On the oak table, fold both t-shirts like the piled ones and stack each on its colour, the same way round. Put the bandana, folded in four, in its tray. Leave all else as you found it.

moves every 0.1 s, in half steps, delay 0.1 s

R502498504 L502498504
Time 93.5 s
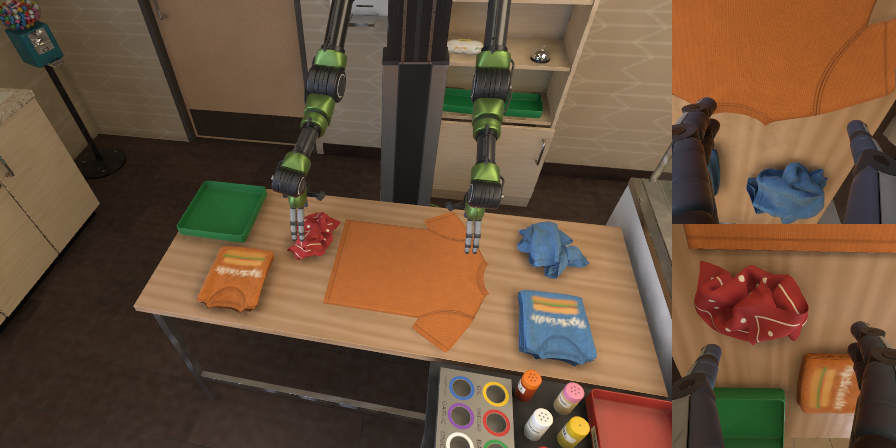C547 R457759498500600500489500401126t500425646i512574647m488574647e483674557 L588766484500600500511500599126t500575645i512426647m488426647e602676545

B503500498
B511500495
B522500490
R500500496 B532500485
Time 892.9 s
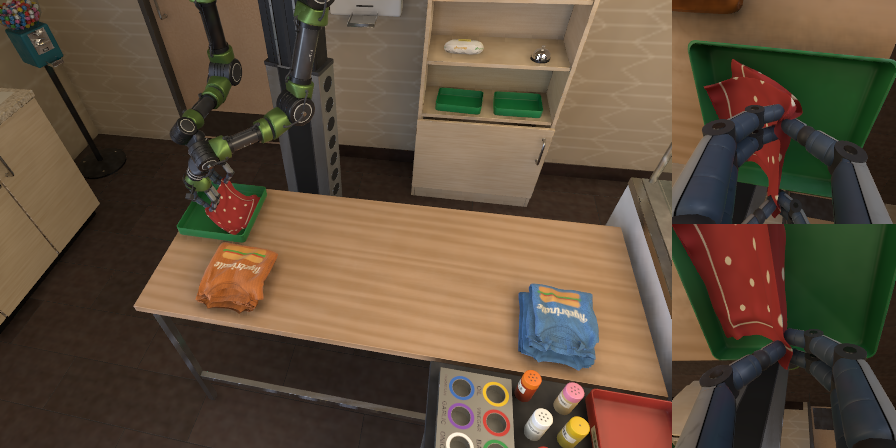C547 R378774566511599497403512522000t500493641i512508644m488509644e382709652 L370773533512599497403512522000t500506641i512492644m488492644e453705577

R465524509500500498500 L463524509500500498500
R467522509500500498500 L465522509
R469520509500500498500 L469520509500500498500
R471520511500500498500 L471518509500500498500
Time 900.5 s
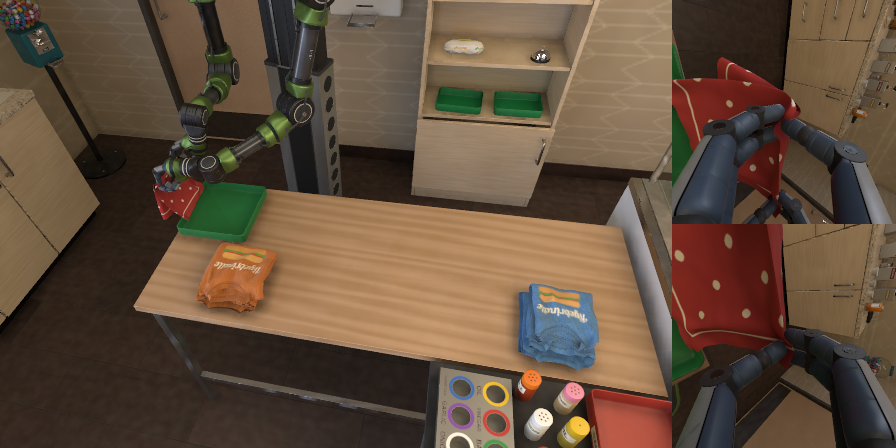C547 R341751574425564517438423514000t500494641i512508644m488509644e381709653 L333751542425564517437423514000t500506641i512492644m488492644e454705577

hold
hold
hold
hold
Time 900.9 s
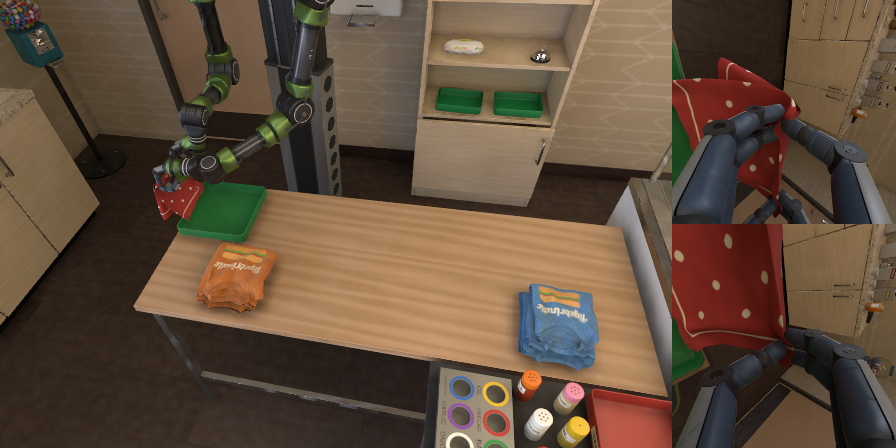C547 R341751574425564517438423514000t500494641i512508644m488509644e381709653 L333751542425564517437423514000t500506641i512492644m488492644e454705577

hold
hold
hold
hold
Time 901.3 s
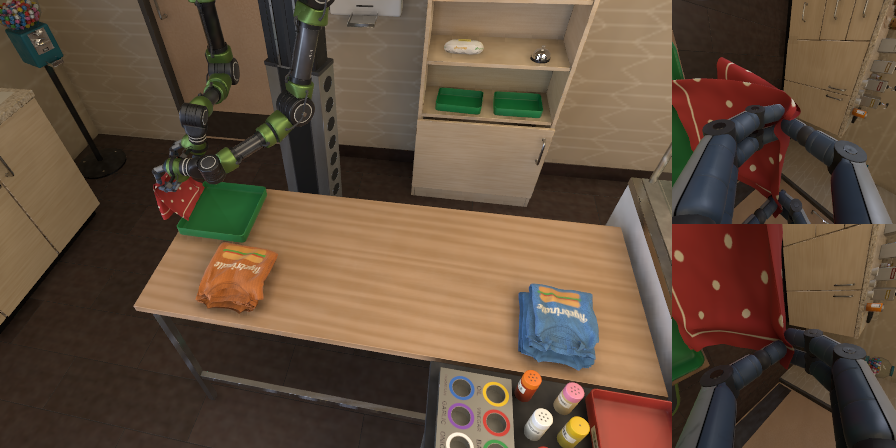C547 R341751574425564517438423514000t500494641i512508644m488509644e381709653 L333751542425564517437423514000t500506641i512492644m488492644e454705577

hold
hold
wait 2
R494492505500500502500 L494490503500500502500
R486484505 L486482503500500504500
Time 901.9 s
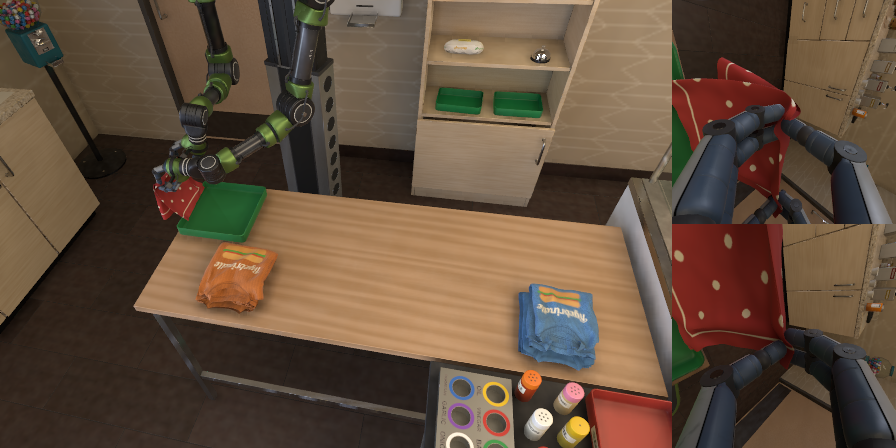C547 R341751574425564517438423514000t500494641i512508644m488509644e381709653 L333751542425564517437423514000t500506641i512492644m488492644e454705577

R481480508500500504500 L478478506
R477482508500500504500 L476480506500500504500
R477486508 L474484506500500504500
R477492508500500504500 L476488506
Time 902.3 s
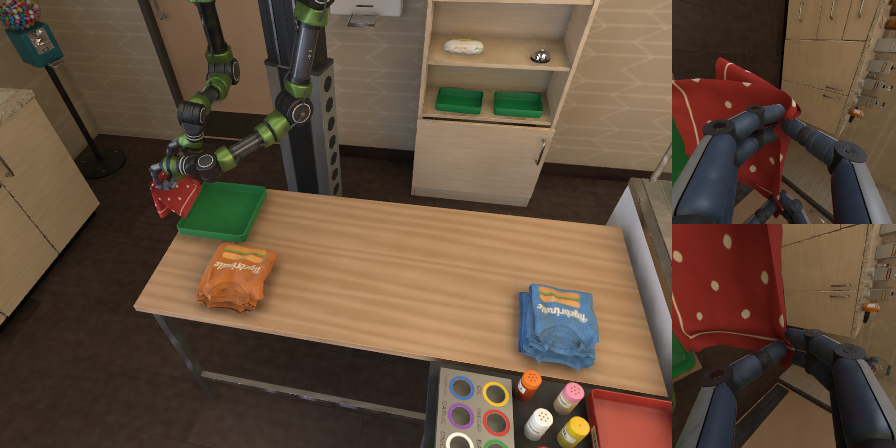C547 R337748575424563517439422514000t500494641i512508644m488509644e381709653 L330748542424563517439422514000t500506641i512492644m488492644e452704577

R477496508 L476494506
R479502508 L478500506
R479506508 L476504506
R479512508 L476508506
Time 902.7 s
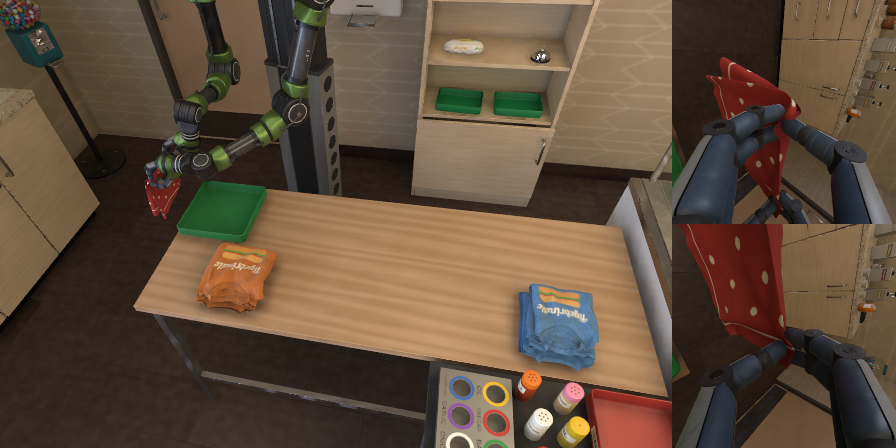C547 R333748576423561518440421514000t500494641i512508644m488509644e381709653 L326748543423562517440422514000t500506641i512492644m488492644e449703576

R479518508 L478516506
R481520508 L480518506
R487516507 L486514505
R492510505
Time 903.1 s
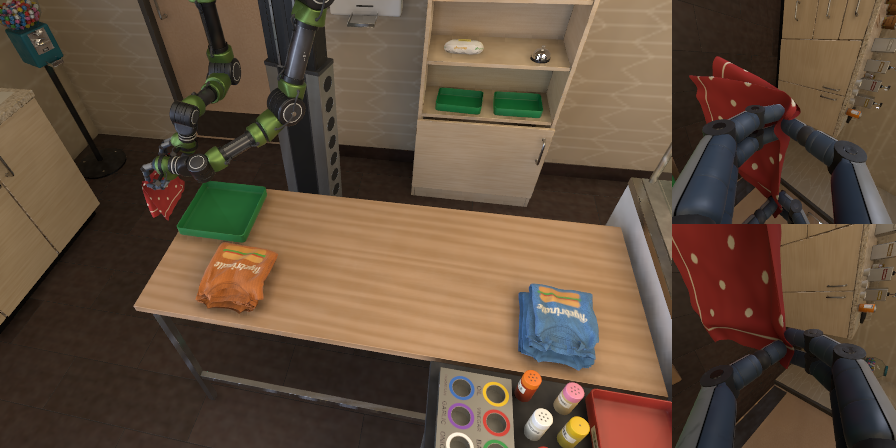C547 R330750577423561518440421514000t500494641i512508644m488509644e382709653 L323750544423562517440421514000t500506641i512492644m488492644e447702574

hold
hold
L502498500
hold
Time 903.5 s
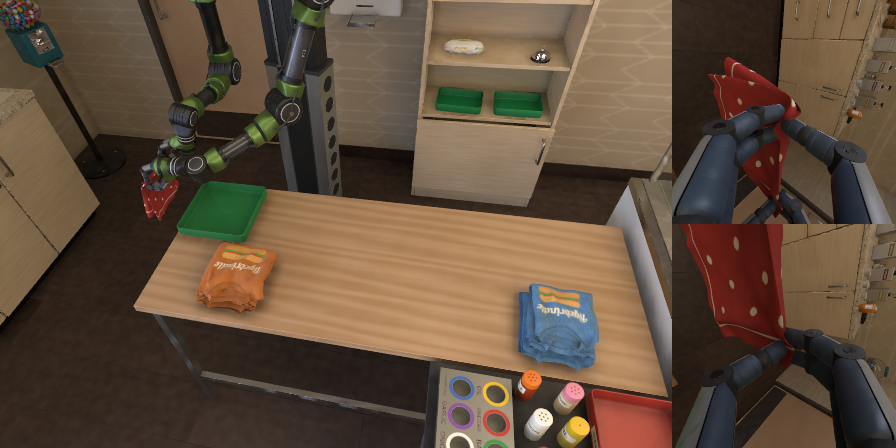C547 R329751577423561517440421514000t500494641i512508644m488509644e382709653 L322751544423562517440422514000t500506641i512492644m488492644e445702574

hold
hold
hold
hold
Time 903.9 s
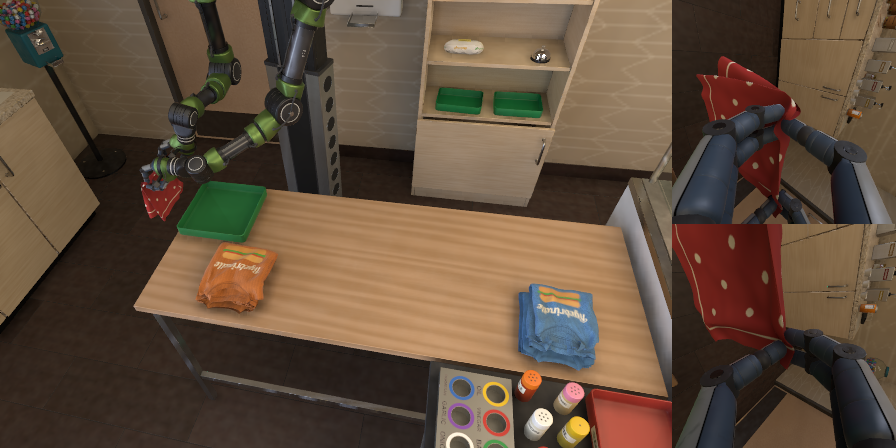C547 R329751577423561517440421514000t500494641i512508644m488509644e382709653 L322751544423562517440422514000t500506641i512492644m488492644e445702574

hold
hold
hold
hold
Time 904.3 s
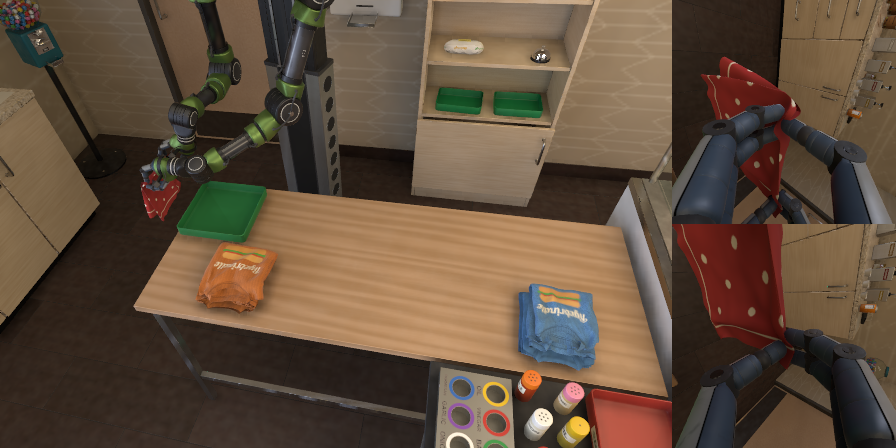C547 R329751577423561517440421514000t500494641i512508644m488509644e382709653 L322751544423562517440422514000t500506641i512492644m488492644e445702574

hold
hold
R516498499 L516498497
R530498495 L530498493
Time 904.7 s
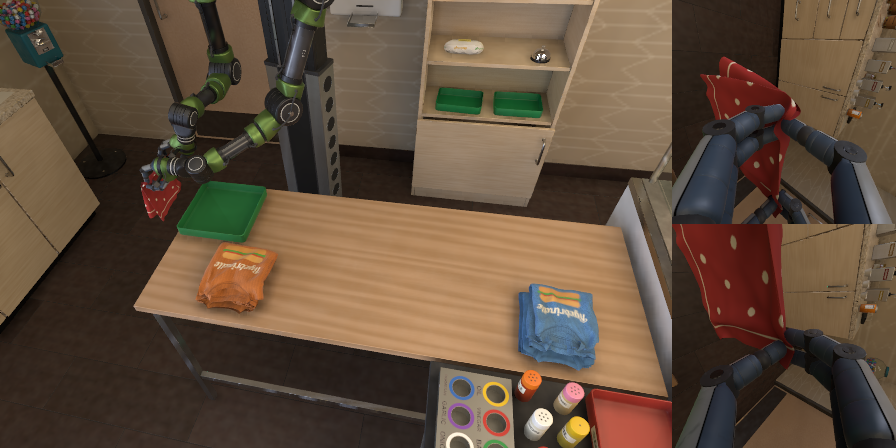C547 R329751577423561517440421514000t500494641i512508644m488509644e382709653 L322751544423562517440422514000t500506641i512492644m488492644e445702574

R541498492 L541500492
R547500492 L545500492
R549500492 L547500490
R547500492 L547500490
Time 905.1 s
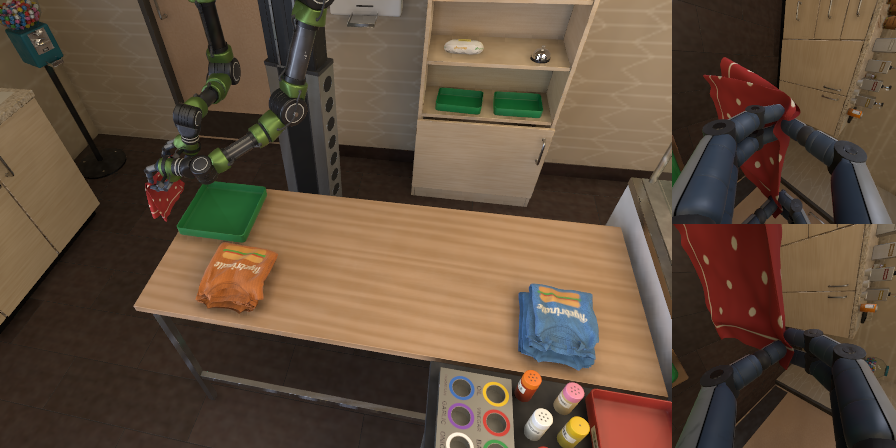C547 R334751576423561517440421514000t500494641i512508644m488509644e381709653 L326751543423562517440422514000t500506641i512492644m488492644e449703575

R547500492 L547500490
R545500492 L547500492
R547502492 L547500490
R547502492 L547500492
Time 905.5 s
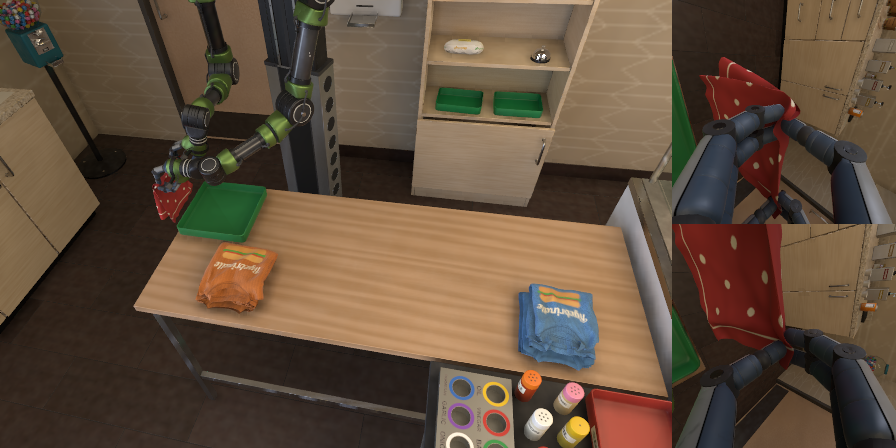C547 R342751574423561517440421514000t500494641i512508644m488509644e380709652 L334751541423562517440421514000t500506641i512492644m488492644e456705578

R547502492 L547502490
R545502492 L545504490
R545504492 L545506492
R545506492 L545506492
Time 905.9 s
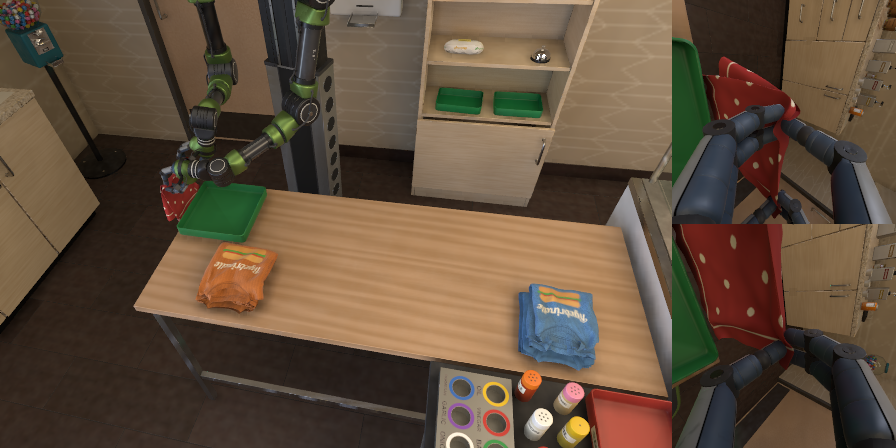C547 R349752572423561517440421514000t500494641i512508644m488509644e380709651 L341752540423562517440421514000t500506641i512492644m488492644e460707579

R546508494 L545508492
R546508494 L545508490
R545510492 L545508490
R543510492 L545510492
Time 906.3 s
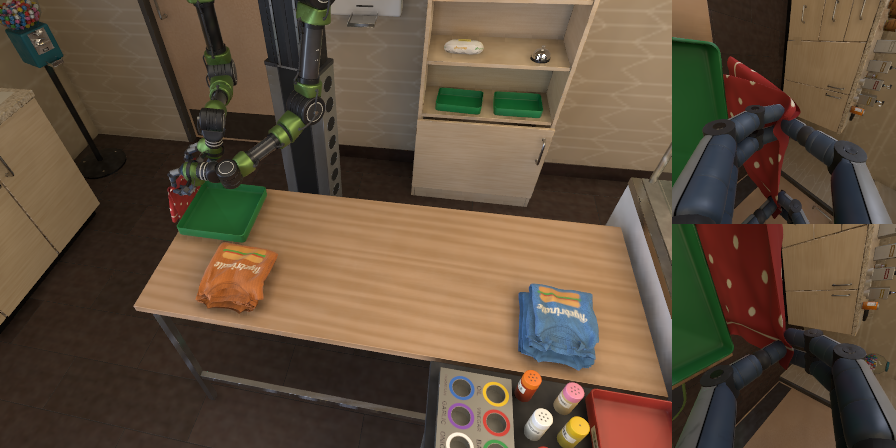C547 R355753571423561517440421514000t500494641i512508644m488509644e380709650 L347753538423562517440421514000t500506641i512492644m488492644e463707581

R543512492 L543510492
R543512492 L543512492
R543514492 L543514492
R543516492 L543516492
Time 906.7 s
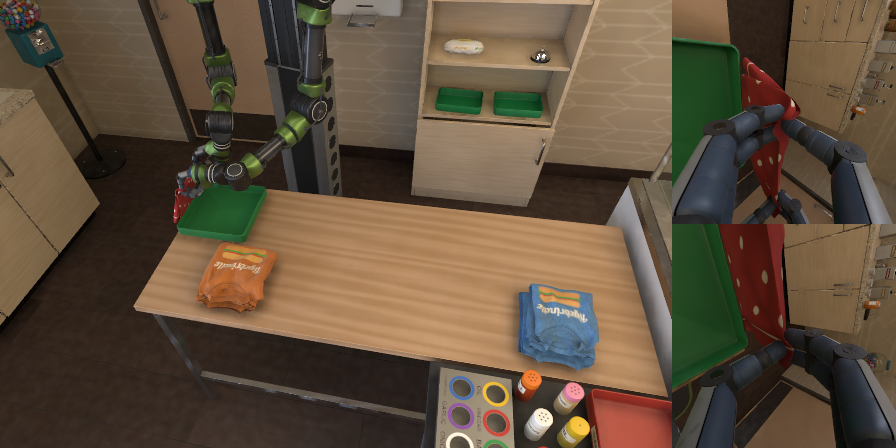C547 R361755569423561518440421514000t500494641i512508644m488509644e380709647 L354755537423562517440421514000t500506641i512492644m488492644e466708582

R543518492 L543518490
R544520494 L541520492
R542520494 L541522492
R542522494 L541522492
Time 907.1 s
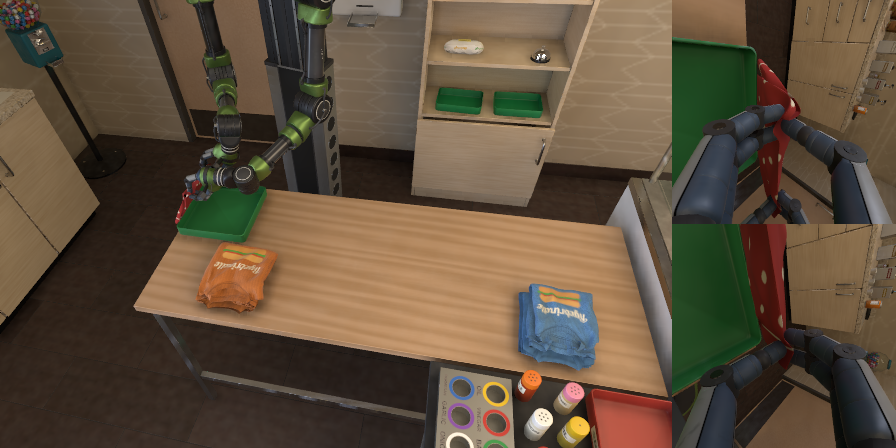C547 R368758568423561517440421514000t500494641i512508644m488509644e380709644 L360757535423562517440421514000t500506641i512492644m488492644e469708584

R541522492 L541522492
R539522492 L539522492
R540522494 L539522492
R538522495500500498500 L537522493
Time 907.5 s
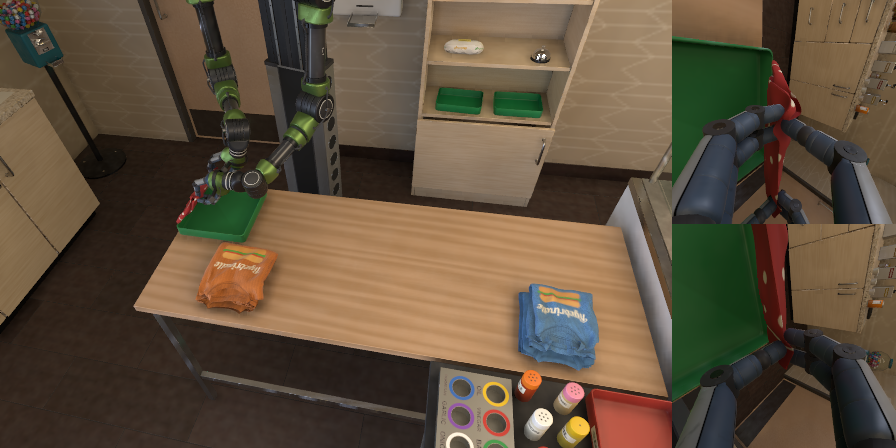C547 R374761566423561518441421514000t500494641i512508644m488509644e381709641 L367761534423562517440421514000t500506641i512492644m488492644e470709585

R538524495 L537524493
R538524495 L537524493
R538524495500500498500 L536524493
R538524495 L536524495
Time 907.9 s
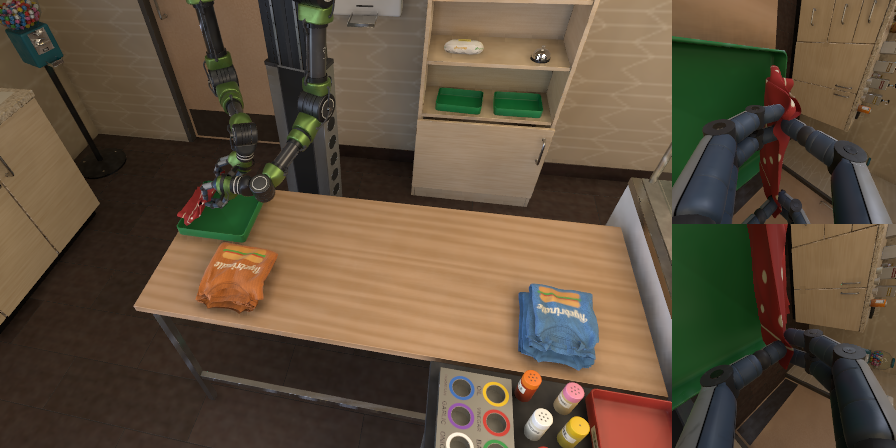C547 R380765565423561518440421514000t500494641i512508644m488509644e383709638 L373765532423562517440421514000t500506641i512492644m488492644e471709585

R536524495 L536524493500500498500
R534524495500500498500 L534522495
R534522495 L534522493
R534520495500500496500 L532520495500500498500
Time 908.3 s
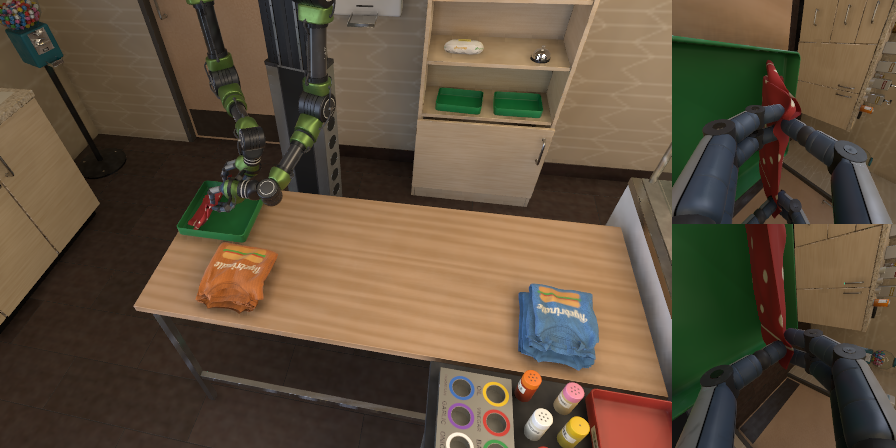C547 R385769564423562518440421514000t500494641i512508644m488509644e384709635 L378769531424562517439422514000t500506641i512492644m488492644e472709585

R532520495 L532520495
R530520497 L532520495500500498500
R530518495 L530518495
R530516495498500498500 L530516493500500498500
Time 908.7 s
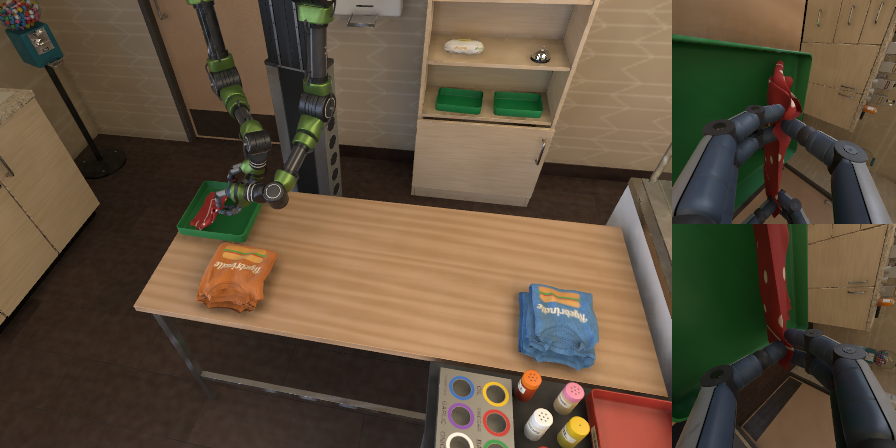C547 R390772563424563518439422514000t500494641i512508644m488509644e386708632 L383772530424563517439422514000t500506641i512492644m488492644e472709584

R530516497 L528516496
R528516498498500496500 L528516496500500498500
R528516498 L526516496
R526514498 L524512496500500498500
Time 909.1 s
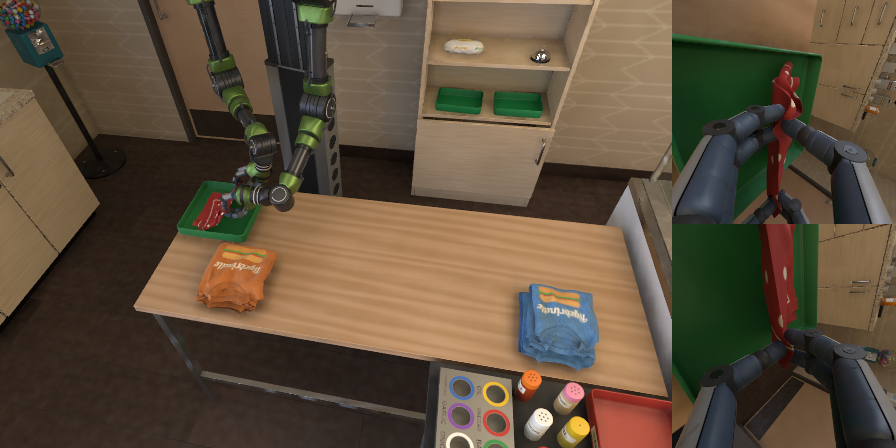C547 R395775562425563517438423514000t500494641i512508644m488509644e388708630 L387775529424563517438423514000t500506641i512492644m488492644e473709584

R518510498 L518508496
L510504499
hold
hold
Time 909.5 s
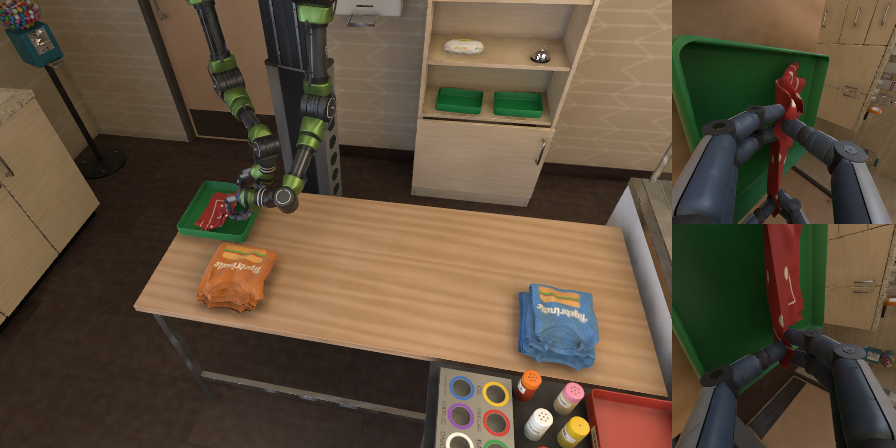C547 R398777561425564517438423515000t500494641i512508644m488509644e389707628 L391777528425564517438423514000t500506641i512492644m488492644e473709583

hold
R500508502499500492500 L498508502497500492500
R498516502497500486500 L498516502497500484500
R498522502496500480500 L498522502494500480500
R498524502494500480500 L498522500494500480500
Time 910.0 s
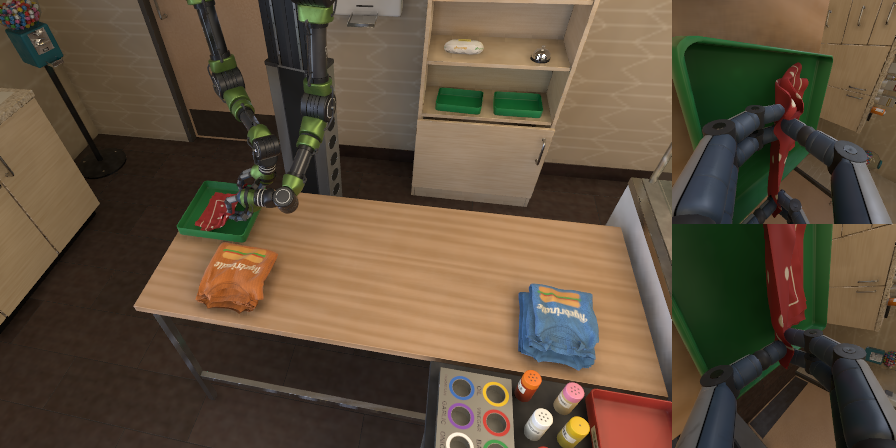C547 R398778561428567517435426515000t500494641i512508644m488509644e388707629 L391778528428567516434426515000t500506641i512492644m488492644e473709584

R498522504494500480500 L496522502494500482500
R498520504495500484500 L498518502497500484500
R498516504497500486500 L498516502497500486500
R498514504497500488500 L498512502497500488500
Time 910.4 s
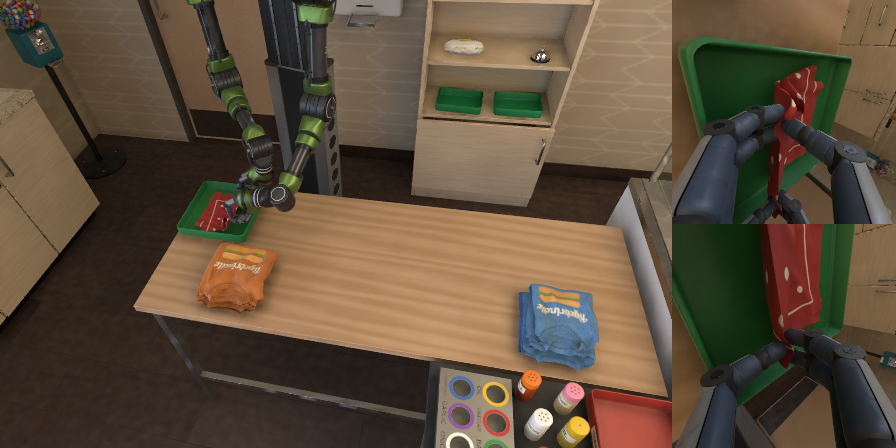C547 R398782561434574515428432517000t500494641i512508644m488509644e387708631 L390782528434574515428432517000t500506641i512492644m488492644e473709584

R498510502 L498510502
R498506502499500494500 L500506500499500494500
R500504502500500496500
L500500500
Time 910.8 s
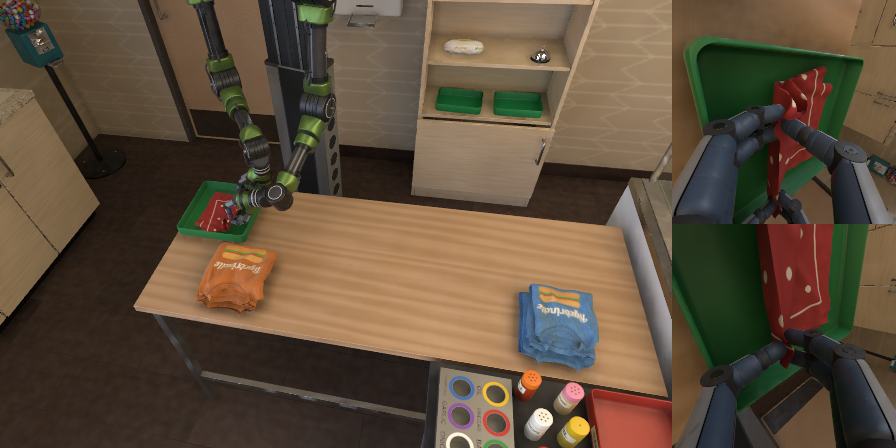C547 R398784561438577514425436518000t500494641i512508644m488509644e386708633 L390784528438577514425436517000t500506641i512492644m488492644e473709584

hold
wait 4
R498498502 L498498502
Rt500517491i500484492m500483492 Lt500483490i500516492m500515493
R496496504t500514493i500487494m500486494 L496498502t500487493i500513494m500512495
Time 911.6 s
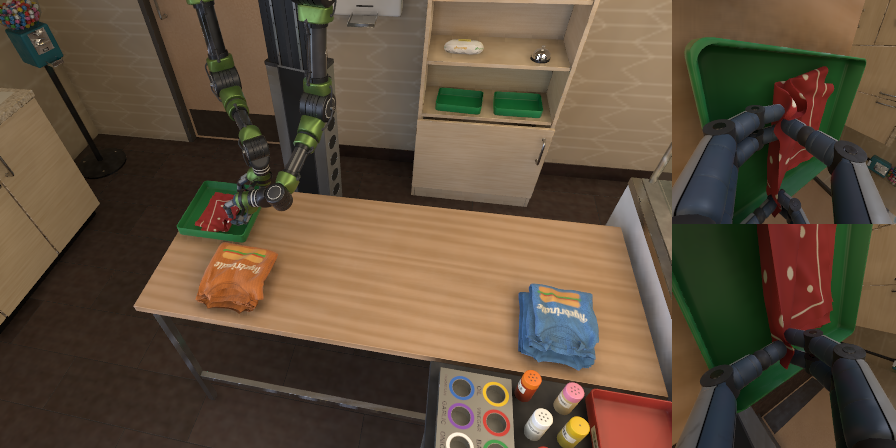C547 R398784561439578515424437518000t500494641i512508644m488509644e386708633 L390784528439578514424437517000t500506641i512492644m488492644e472709584

R494496505t500513494i500488495m500487495 L494496503t500488495i500511495m500510496
R494496505t500506498i500494497m500494497 L492496503t500495498i500505498m500505498
R492494503t500493503i500504501m500504501 L492494503t500507503i500495501m500495501
R492494503t500488504i500509502m500509502 L492494503t500513504i500491502m500491502
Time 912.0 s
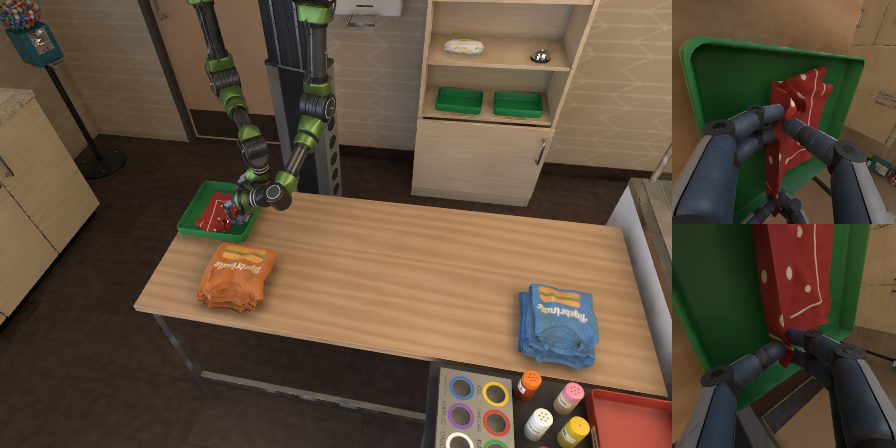C547 R397784561439578514424437518000t500493642i512509645m488509645e385708633 L389784528439578514424437517000t500506642i512491645m488491645e472709584

R492492503t500486504i500511502m500511502 L494492505t500515504i500489502m500489502
R494492503t500491502i500508501m500508501 L494492505t500509502m500493501
R498490502i500503500m500503500 L498490504i500496500
R504486502t500499500 L504486502i500499500
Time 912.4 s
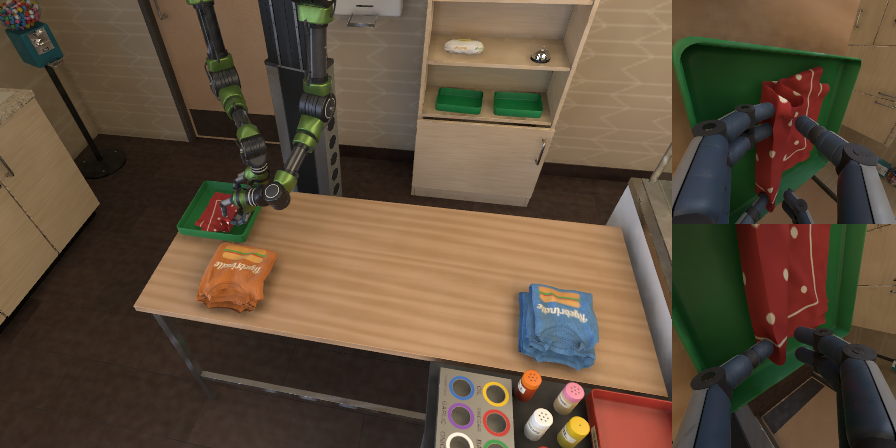C547 R396783561439578514424437517022t500480646i512519647m488519647e385708634 L388783528439578514424437517022t500520646i512481647m488481646e472709584

R512482499 L514482501
R522474498 L522474498
R528468496 L526468496
R530464495 L528464496
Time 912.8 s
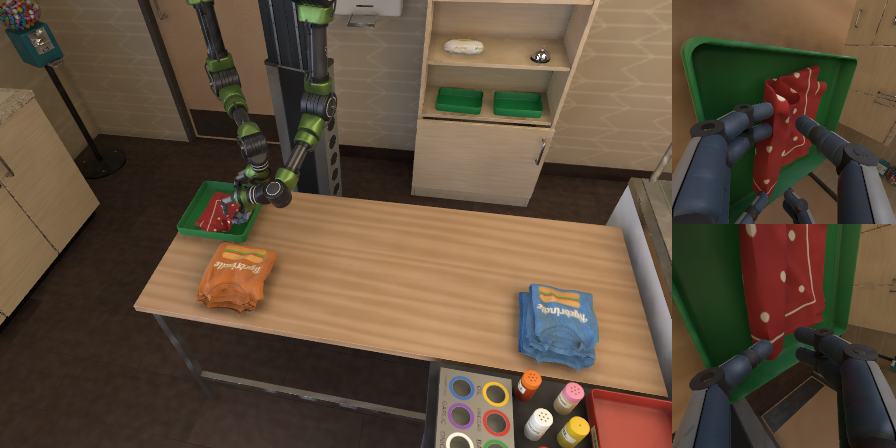C547 R398780561439578514424437518022t500480646i512519646m488519646e385708634 L390780528439578514424437517022t500520646i512481647m488481646e473709586

R526462496 L526462496
R520460496500500498500 L520460496500500498500
R516458497498500496500t500499500i500501500m500501500 L514458495498500496500t500501500i500499500m500499500
R512456497497500494500 L511456491497500494500
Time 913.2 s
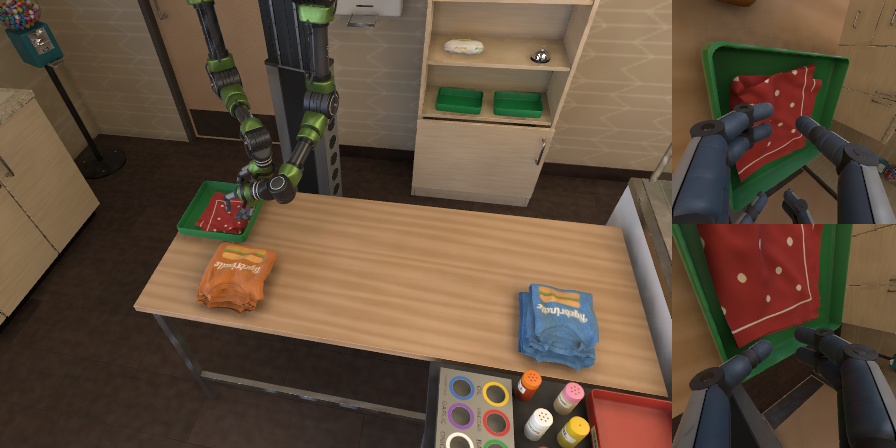C547 R402773560439578514424438518023t500479646i512519646m488519646e386708633 L395773527439578514424438517023t500521646i512481647m488481646e475709590

R510456495495498492500t500498500i500503500m500503500 L509456489495500490500t500502500i500498500m500498500
R508454495495498488500 L507452485495500488500i500498500
R507452493493498487500t500497500i500503500m500503500 L505450484493498487500t500503500i500497500m500497500
R505448493492498483500 L502448480493498485500
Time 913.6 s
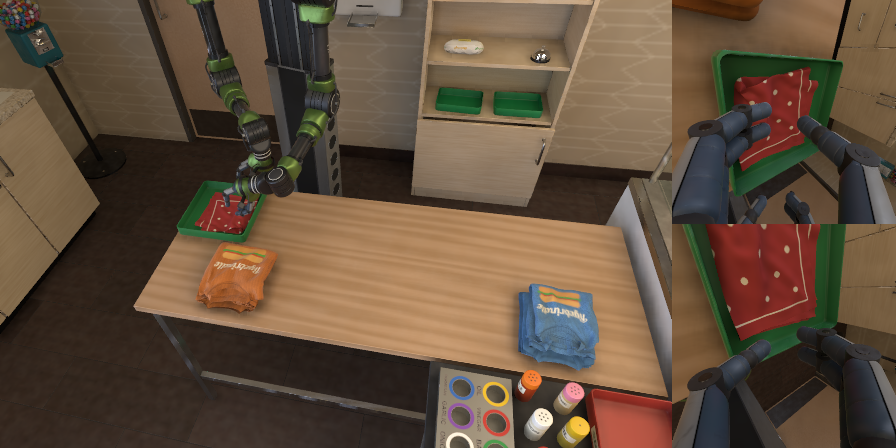C547 R404767559443581512421442519027t500478646i512521646m488521647e386708634 L396767525443581512421442519026t500522646i512479647m488479646e476709591

R503446492492500481500t500496500i500504500m500504500 L500446476490498481500t500504500i500496500m500496500
R501444492490500479500 L498444474490498479500
R501442490490498479500t500496500i500505500m500505500 L496442472488498477500t500504500i500495500m500495500
R499442490488498477500t500497500 L493440470488498475500
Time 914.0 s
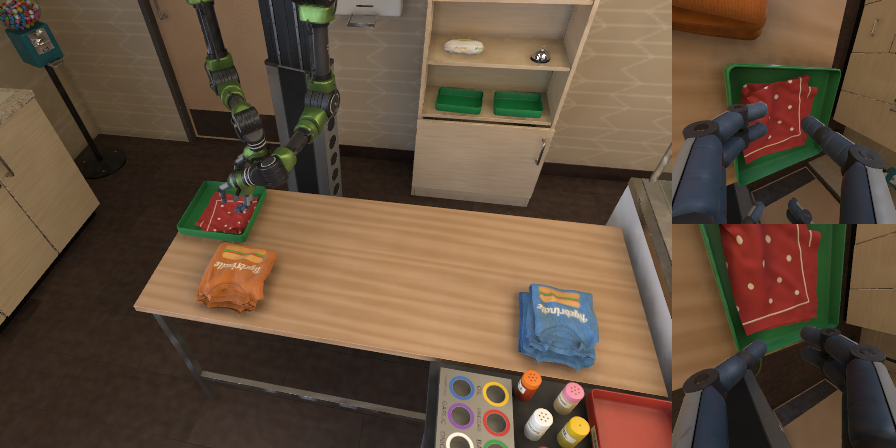C547 R404759557452587507415451521035t500474646i512525647m488525647e384709636 L396759521451587507415451520034t500526646i512475647m488475646e476709591

R497446492488498479500 L494444472490498477500
R497464494493498485500 L496460482493498485500
R498480498
hold
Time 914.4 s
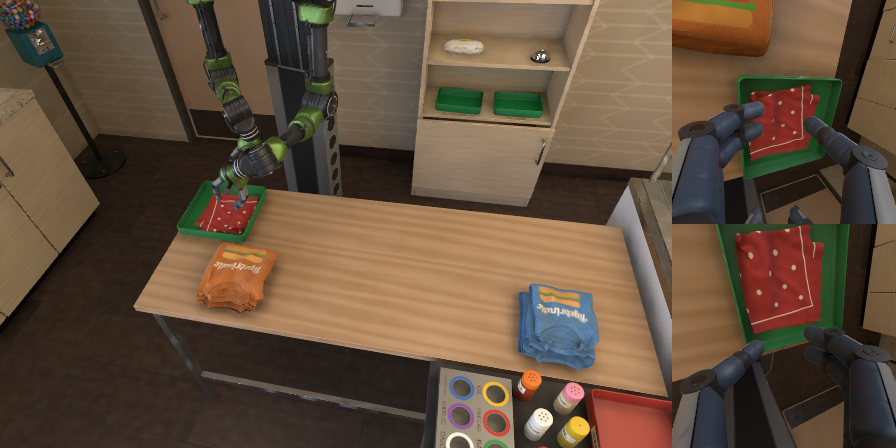C547 R404751555461592502410462522040t500471646i512528647m488528647e382709639 L395751517461592502410462522039t500529646i512472647m488472646e474709588

hold
hold
R486496525497502492500t500498500i500502500m500502500 L493506511497504494500t500502500i500499500m500499500
R472492547495504484500t500496500i500504500m500504500 L486514519495508488500t500503500i500497500m500497500
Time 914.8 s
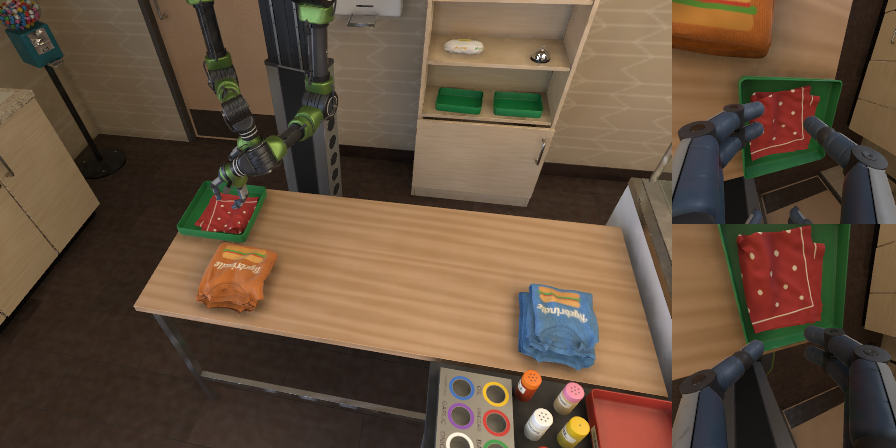C547 R404751556463593502410463522041t500471646i512528647m488528647e382709639 L395751517462593502410463522040t500529646i512472647m488472646e474709587

R460490566492504477500 L478520526494512482500
R456490572490504475500t500497500i500503500m500503500 L477524530494514482500t500503500i500497500m500497500
R456490572492504475500t500497500i500503500m500503500 L476528528494514482500
R458490570492504477500t500496500i500503500m500503500 L480532528494512482500t500503500i500498500m500498500
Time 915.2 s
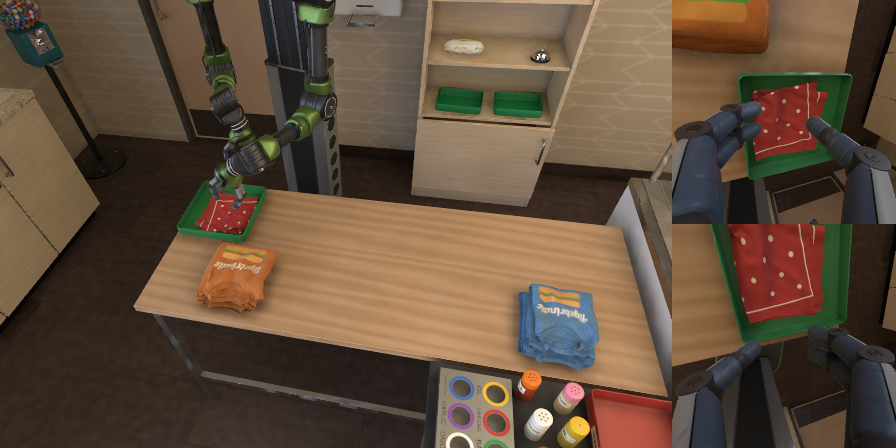C547 R399750565473596498407475525048t500467646i512532647m488532647e379709650 L393754520470595501409471528046t500532646i512469647m488469646e473709587

R461490564492504479500t500497500 L482534524494512482500i500498500m500498500
R465492561494504480500t500497500i500503500m500503500 L484538524496512482500t500502500i500498500m500498500
R469492555494504482500 L484540522496512482500
R471492553494504482500t500498500i500503500m500503500 L486542521496510482500t500502500i500498500m500498500
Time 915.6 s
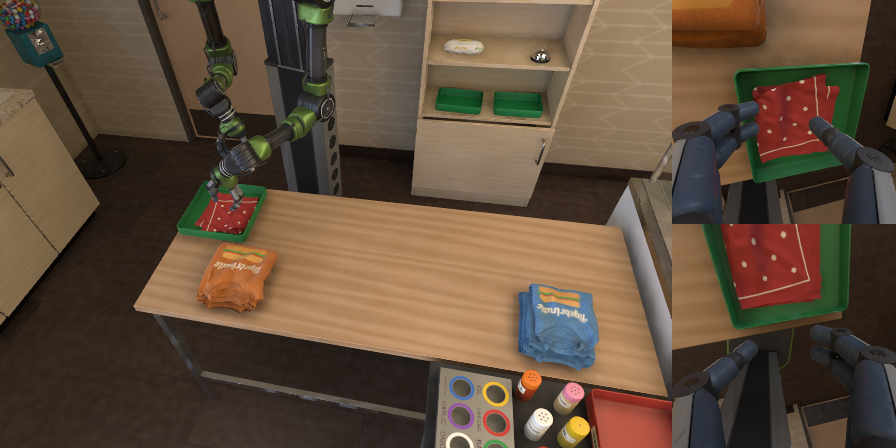C547 R392748576487599495405488528055t500463646i512535647m488535647e379706668 L389761524481598500408482536051t500535646i512467647m488467646e471709585

R474494546495504484500i500502500 L488546519496510482500t500501500
R476494542495504486500t500498500i500502500m500502500 L490552519496510482500t500501500i500498500m500498500
R481496534497502488500t500499500 L490560519498510482500t500501500
R485496529497502490500 L492568519498510482500
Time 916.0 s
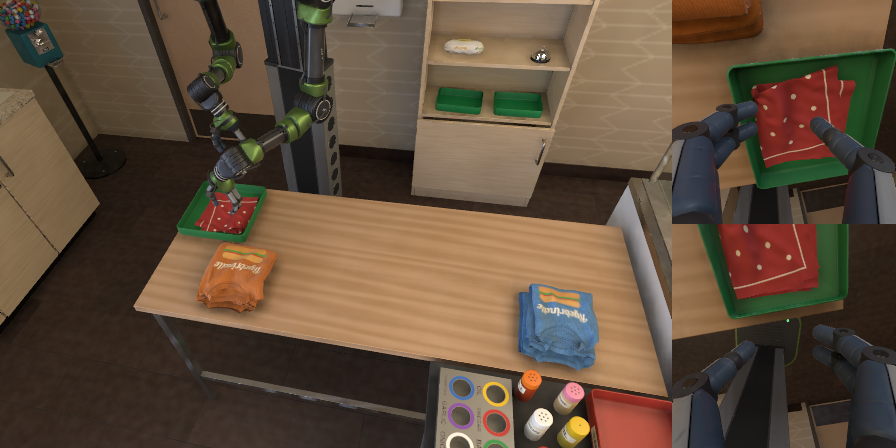C547 R389747582494600492405497530059t500462646i512537647m488537647e382704676 L388768526489599499409491541053t500536646i512465647m488465646e469708583

R488496521 L491570517498510482500t500501500
R491498515500502496500 L491570515499508484500
L495564512499506488500
R499500506 L497554510499506492500
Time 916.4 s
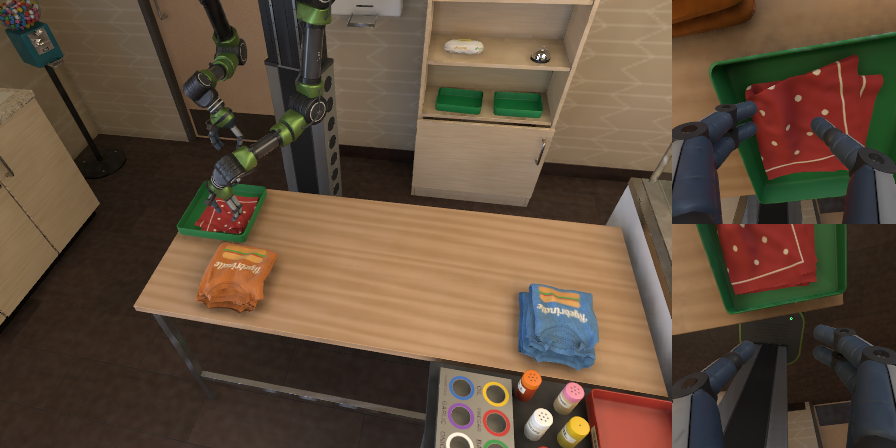C547 R387747585498600491405500531059t500461646i512538647m488538647e386703679 L387779529499600499411500545054t500536646i512465647m488465646e465708581

L499544508
R502498504 L500536504500502498500
L500530502
L502526502
